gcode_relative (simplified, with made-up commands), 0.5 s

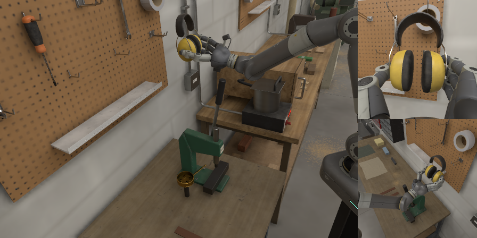R 501 -571 637, 78 -57 26, -59 -81 -3, 121, tips 0 -72 176, 30 66 178, 0 71 178, -30 66 178. Camera 784 518 1007, -15 -82 -55, -97 23 -9

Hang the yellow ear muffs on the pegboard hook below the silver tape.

G91 G1 X26.4 Y-52.1 Z-51.0 A-6.6 B-5.6 C-2.8 S105.8
